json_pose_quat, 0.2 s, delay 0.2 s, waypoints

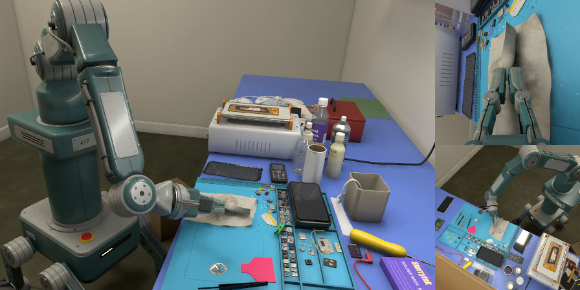R 634 -65 36, 42 82 -39, 29 -53 -80, 3. Base. Camera 962 -593 474, -49 76 -43, 83 55 4
{"arm": {"position": [0.634, -0.065, 0.036], "rotation": [0.483, -0.835, -0.022, -0.263], "gripper": 0.003}, "base": [0.000, 0.000, 0.000]}

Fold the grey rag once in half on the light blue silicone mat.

{"arm": {"position": [0.635, -0.067, 0.027], "rotation": [0.423, -0.856, -0.058, -0.291], "gripper": 0.006}}
